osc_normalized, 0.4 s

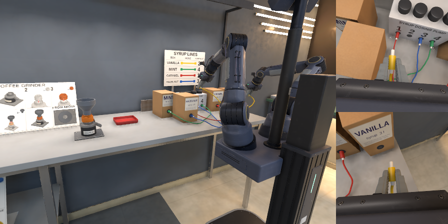R 497 -434 1054, 54 -17 -82, -30 -95 0, 14. L 565 21 1125, 56 10 -82, 17 -99 -1, 14. Base. Camera -519 857 1293, 85 -45 -26, -46 -89 3

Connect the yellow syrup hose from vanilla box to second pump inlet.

[0.252, 0.008, -0.143, -0.001, -0.003, 0.238, 1.00, 0.421, -0.230, -0.295, -0.010, 0.002, -0.225, 0.98, 0.000, 0.000, 0.000]
